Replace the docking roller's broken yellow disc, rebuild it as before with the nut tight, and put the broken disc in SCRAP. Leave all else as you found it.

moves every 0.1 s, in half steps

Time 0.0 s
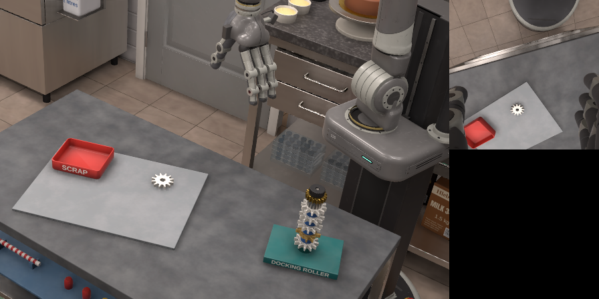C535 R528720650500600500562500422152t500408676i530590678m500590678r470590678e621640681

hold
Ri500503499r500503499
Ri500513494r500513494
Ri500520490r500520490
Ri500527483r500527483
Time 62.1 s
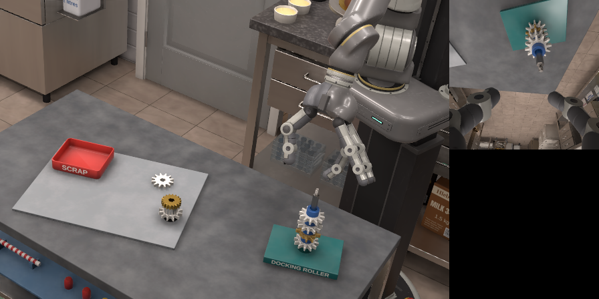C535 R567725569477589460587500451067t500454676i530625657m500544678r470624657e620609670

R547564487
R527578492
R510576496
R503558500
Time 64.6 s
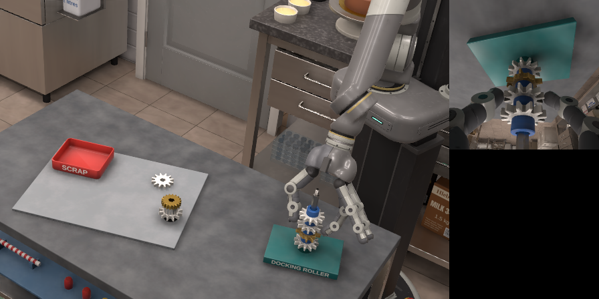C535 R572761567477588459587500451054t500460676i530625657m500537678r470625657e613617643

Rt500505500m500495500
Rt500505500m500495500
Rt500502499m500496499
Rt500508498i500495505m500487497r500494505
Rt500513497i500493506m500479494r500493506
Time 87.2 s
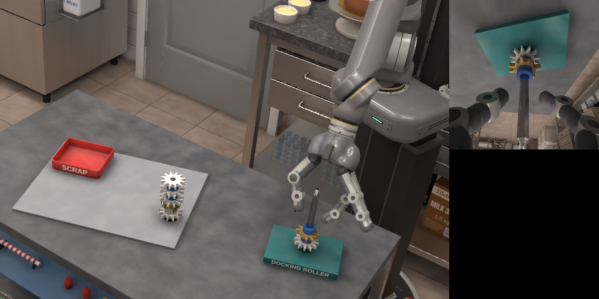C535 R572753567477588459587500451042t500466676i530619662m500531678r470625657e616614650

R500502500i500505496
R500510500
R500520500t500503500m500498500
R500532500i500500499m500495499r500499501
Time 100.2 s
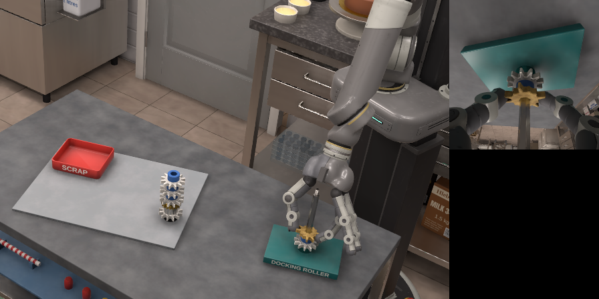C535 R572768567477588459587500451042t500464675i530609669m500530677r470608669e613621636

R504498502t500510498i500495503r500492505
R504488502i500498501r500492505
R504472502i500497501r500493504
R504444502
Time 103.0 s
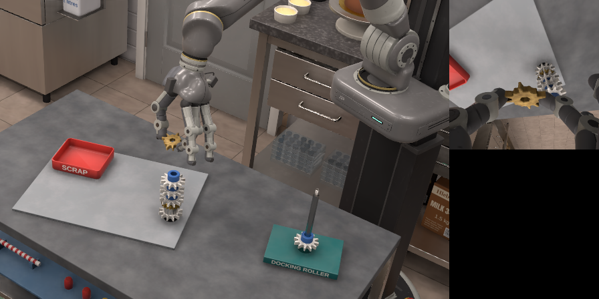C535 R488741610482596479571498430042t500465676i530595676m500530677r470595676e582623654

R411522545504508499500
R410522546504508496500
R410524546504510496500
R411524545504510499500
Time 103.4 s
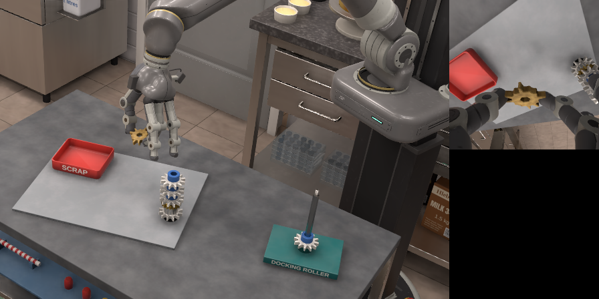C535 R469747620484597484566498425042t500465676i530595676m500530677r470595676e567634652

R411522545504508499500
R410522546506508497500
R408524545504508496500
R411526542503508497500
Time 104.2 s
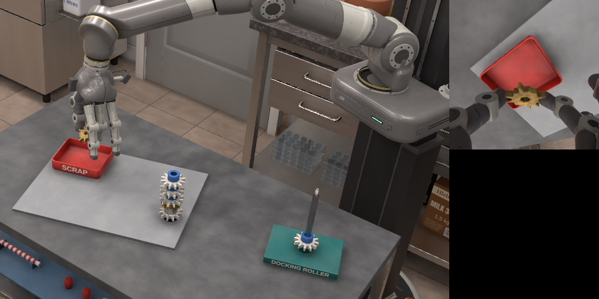C535 R436761636488599491558500419042t500465676i530595676m500530677r470595676e540668656

R490532504e493522495
R497514500e500506492
hold
hold
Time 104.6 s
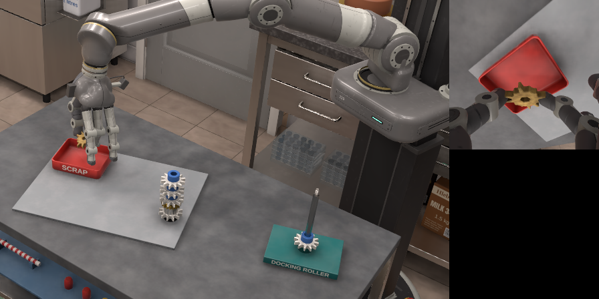C535 R435764636487599491558500419042t500465676i530595676m500530677r470595676e539671655

hold
R500510500
R499522499
R496532498
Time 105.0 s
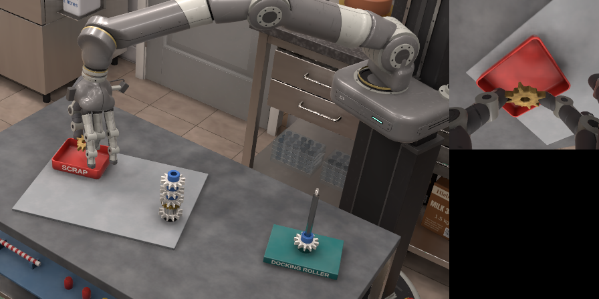C535 R435767636487599491558500419042t500465676i530595676m500530677r470595676e539672655

R496536498
R499538499
R501536499
R500530500
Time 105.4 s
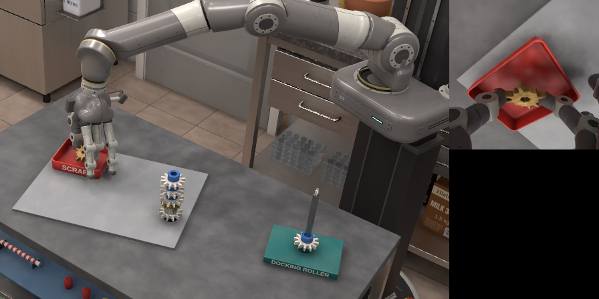C535 R435775636487599491558500419042t500465676i530595676m500530677r470595676e537677655

R500524500t500507498i500499500m500491498
R500514500t500502499i500499500m500497499
Rt500499500i500501500m500501500
Rt500498500i500501500m500502500
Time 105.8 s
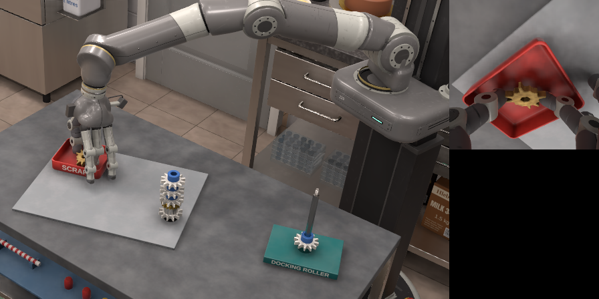C535 R435778636487599491558500419045t500464676i530595676m500532677r470595676e537678655

Rt500496500m500503500
Rt500496500m500503500
Ri500503498m500503500r500504498
Ri500516491m500503500r500516491
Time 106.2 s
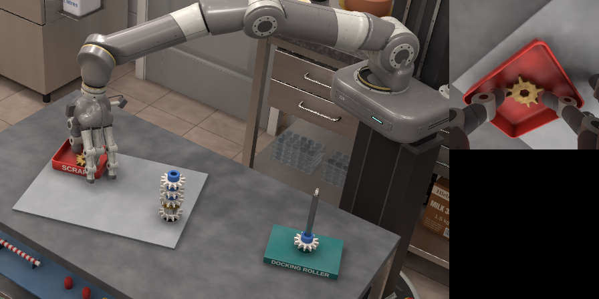C535 R435778636487599491558500419052t500460676i530597675m500535677r470597675e537678655

Ri500517491r500520489
Ri500516490m500502500r500519488
Ri500514489r500514490
Ri500511491r500506495
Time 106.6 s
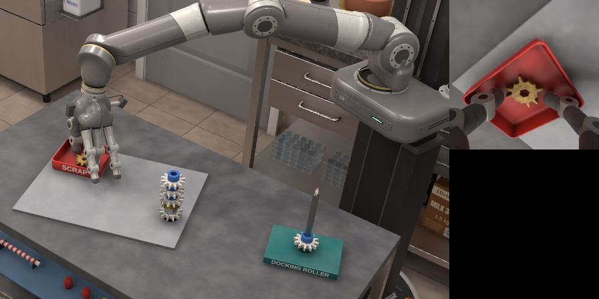C535 R435778636487599491558500419054t500460676i530618662m500537677r470619662e537678655

Ri500508494r500505496
R500498500t500495500i500504497m500505500r500505496
R500486500t500493500m500507500r500504496
R501470499
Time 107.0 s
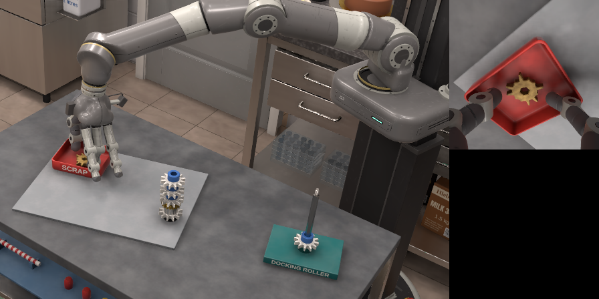C535 R435776636487599491558500419063t500456676i530622659m500542677r470622660e537678655

R510448493499500501500i500503498r500503497
R522434486499498501500r500505496
R541430468496492504500i500502498
R559438455493486507500m500501501r500503497
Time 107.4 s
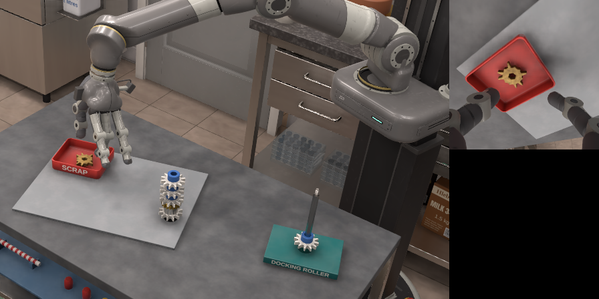C535 R441762631485598488562500421067t500453676i530625657m500544677r470625657e542664654

R571444447493484507500
R574446444491484505500e560416492
R572448443491486505500
R572448443491486505500
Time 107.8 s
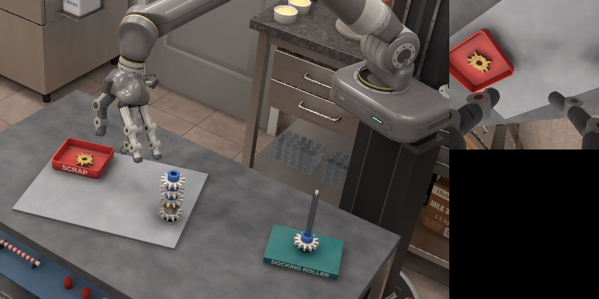C535 R457750618481596479570499429068t500453676i530625657m500545678r470625657e556644653

R574452442491484505500
R577458442491484508500
R580468439491484508500
R581476435490482507500
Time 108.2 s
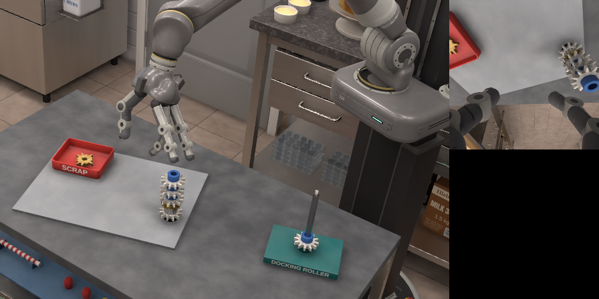C535 R474742605478593470579499438068t500453676i530625657m500545678r470625657e569631655

R580488436490482507500
R580496439490482507500
R571502447490484507500e532478506
R556504458493488507500e524486503
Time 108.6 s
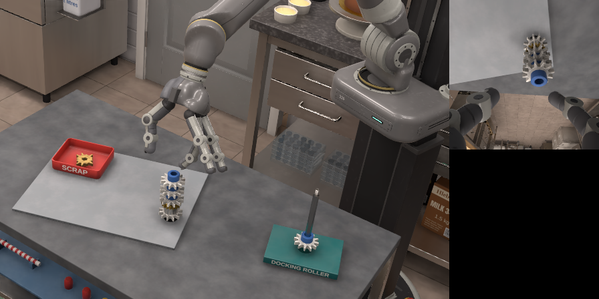C535 R491741592476589461586500448068t500453676i530625657m500545678r470625656e578624657

R533512473497492503500
R513518488497496500500
R504514496
hold
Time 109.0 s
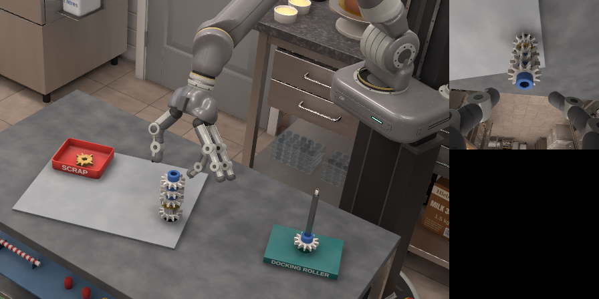C535 R494744589477588459587500451068t500453676i530625657m500545678r470625656e579624658

hold
hold
R499512501
R499524501m500499500
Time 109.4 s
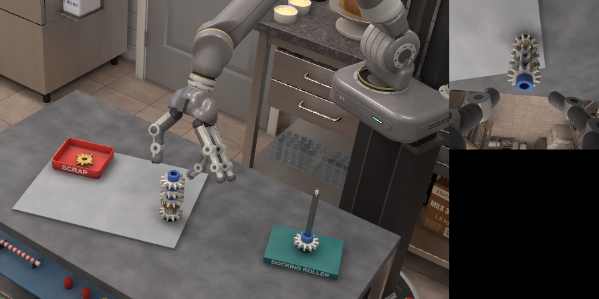C535 R494745589477588459587500451068t500453676i530625657m500545678r470625656e578624658

R500536500t500504500i500498501m500493499r500498502
R500542500500498500500t500502501i500500499m500497500r500500501
R501536499t500506500i500499501m500492499r500498502
R501526501t500501500i500502499m500501500r500500499
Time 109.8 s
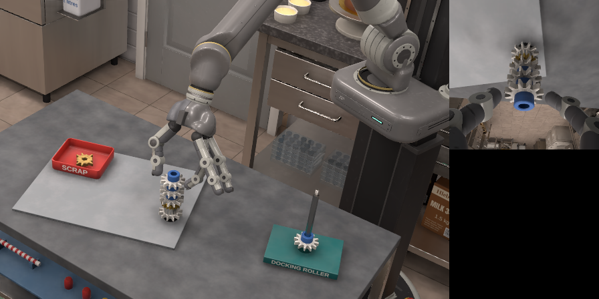C535 R494753589478588459587500451058t500457676i530624657m500539678r470623658e573627657

R501512501
R500504500r500503497
Rt500499500r500503497
Rt500504500m500496500r500504496
Rt500505500
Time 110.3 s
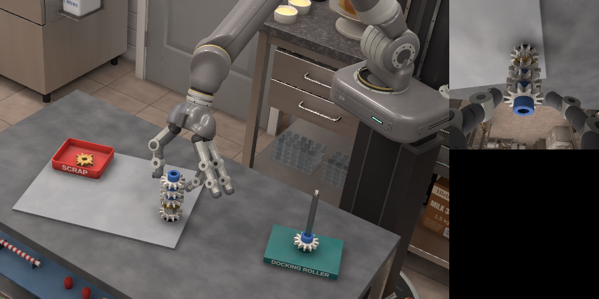C535 R494755589477588459587500451059t500458676i530625657m500540678r470620661e572628657

Rt500505500m500495500
Rt500505500m500495500
Rt500505500m500495500
Rt500501500m500500501
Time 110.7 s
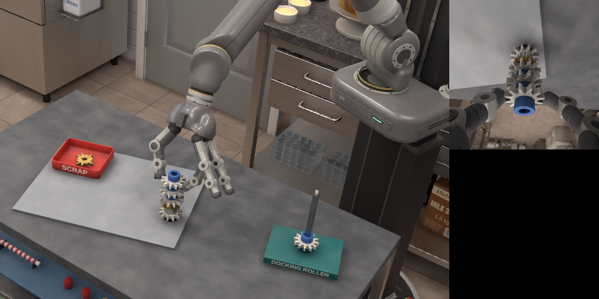C535 R494754589477588459587500451050t500462676i530625657m500536678r470619662e572628657

Rt500505499i500499501m500492498r500504496
Rt500510498i500495504m500483496r500500499
Rt500514496i500491508m500477493r500496503
Rt500514496r500495504
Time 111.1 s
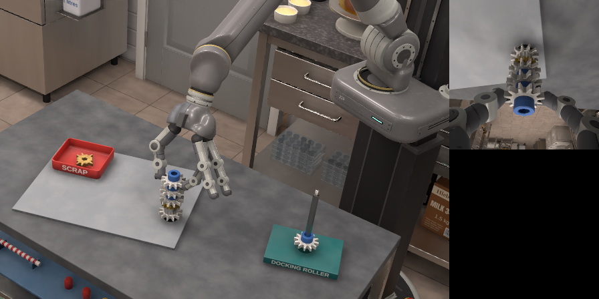C535 R494755589477588459587500451047t500464676i530619662m500533678r470613666e572628657

Rt500516496i500492506m500478494r500496503
Ri500492506r500497502
Ri500492506
R500498500i500492505r500499500
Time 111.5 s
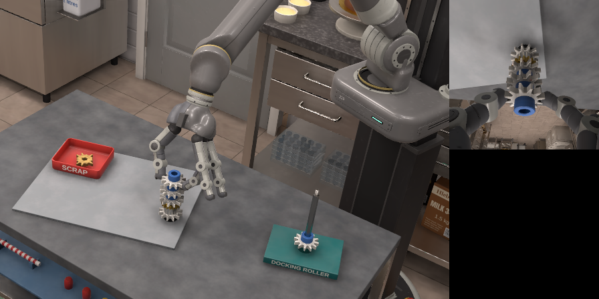C535 R494755589477588459587500451046t500464675i530610669m500534678r470607671e572628657

R504488499i500496502
R511474498
R534462491i500496502r500504497
R558456483i500494503
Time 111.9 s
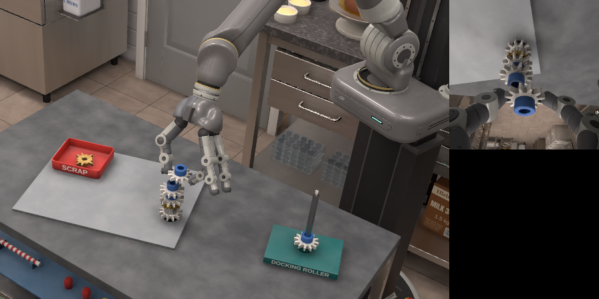C535 R499748588477588459587500451046t500464675i530604672m500534678r470602674e577625658

R579452477i500493503
R591450475i500495503
R592450474i500495502
R592450474
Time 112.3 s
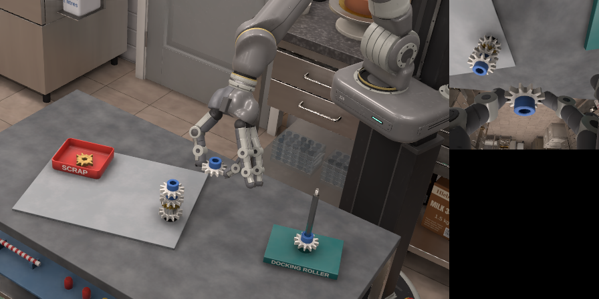C535 R518737582477588458587500451046t500464675i530597676m500534678r470602674e593617660

R592452474
R593452475
R596456473
R598462471
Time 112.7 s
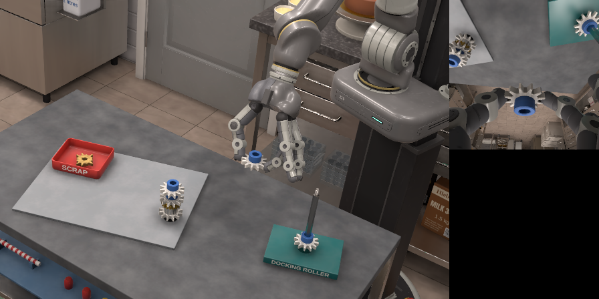C535 R539727576477588459587500451046t500464675i530595676m500534678r470602674e609611665

R601474471501500499500
R601484471
R601492471
R596502473
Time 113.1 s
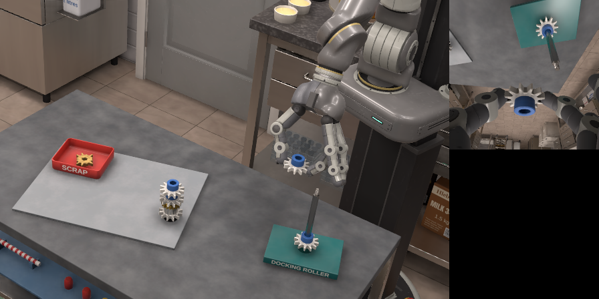C535 R562724570477588459587500451046t500464675i530595676m500534678r470602674e618609670

R579520477
R555536483
R529540490
R511534498
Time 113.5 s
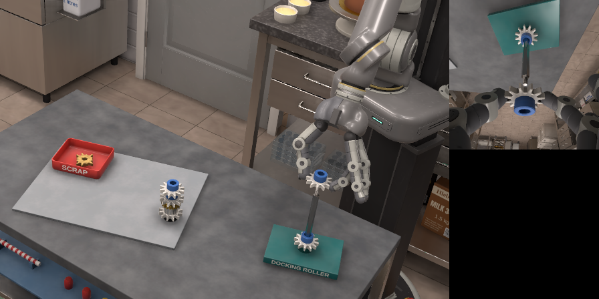C535 R572732567477588459587500451046t500464675i530595676m500534678r470602674e619610668

R503518500
hold
hold
hold
R499504501
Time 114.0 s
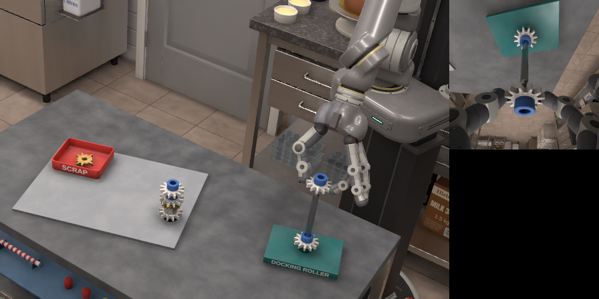C535 R572733567477588459587500451046t500464675i530595676m500534678r470602674e618610666

R499510501
R499512501
R500510500
R500510500
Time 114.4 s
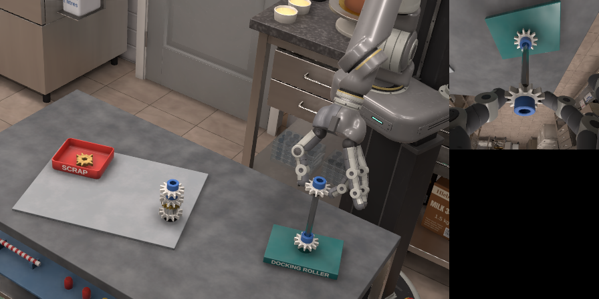C535 R572736567477588459587500451046t500464675i530595676m500534678r470602674e618610665

R500510500
R500512500
R500512500
R500510500
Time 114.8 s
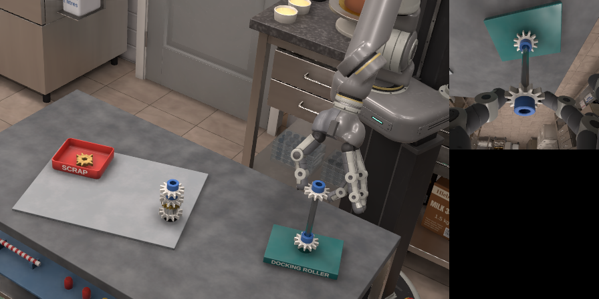C535 R572738567477588459587500451046t500464675i530595676m500534678r470602674e617611663

R500510500
R501512501
R501510501
hold
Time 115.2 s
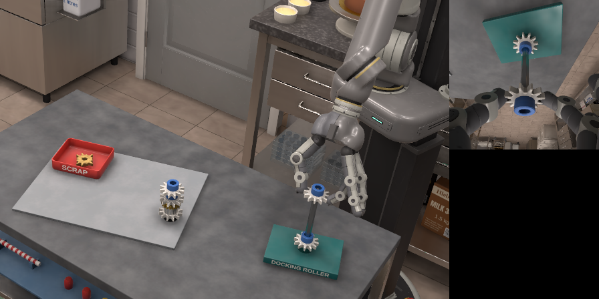C535 R572740567477588459587500451046t500464675i530595676m500534678r470602674e616611662

hold
hold
R500512500
R500528500
R499548501500502500500
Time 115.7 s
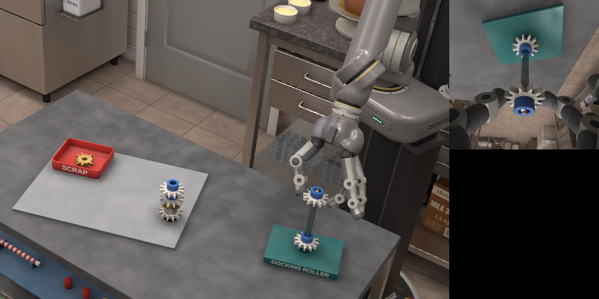C535 R572743567477588459587500451046t500464675i530595676m500534678r470602674e615612659

R500564500
R500572500
R500572500
R500564503
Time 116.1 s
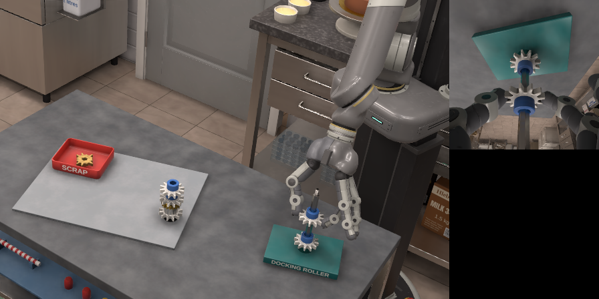C535 R572758567477589460587500450046t500464675i530595676m500534678r470602674e614616646

R500552503
R500538500
R500524500t500511498i500499500m500482496r500505497
R500512500t500504499i500499500m500494499r500502499
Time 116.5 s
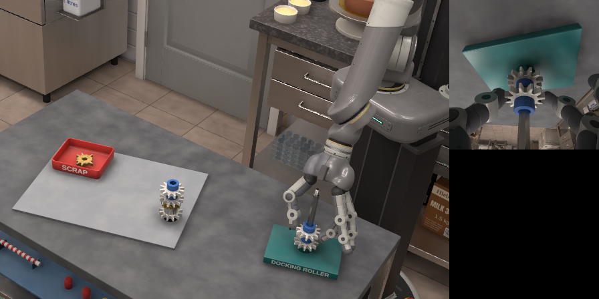C535 R572767567477588459587500450046t500464675i530595676m500534678r470602674e614620637

Rt500499500i500501500m500501500r500501500
Rt500498500i500501500m500502500r500499500
Rt500497500m500503500
Rt500496500m500503500r500497502
